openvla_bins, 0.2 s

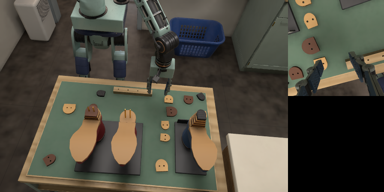R 64 -28 1001, -6 58 82, -99 -11 1, 63. Base. Camera 932, 5 -58 -82

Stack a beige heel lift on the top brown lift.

155 129 154 128 128 128 116 128 128 128
